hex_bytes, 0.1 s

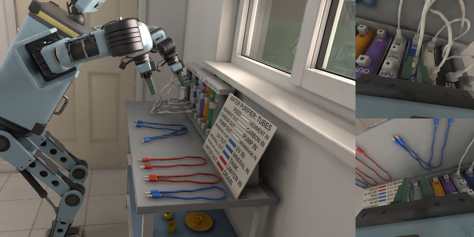R -77 313 1158, 38 93 3, -12 1 99, 28. L 56 348 1470, 48 87 10, -20 0 98, 13. Base. Camera 524, 3 35 94, 100 -8 0

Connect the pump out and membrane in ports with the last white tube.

800800800800800800BEA7D98028168097F180BFFF800800800
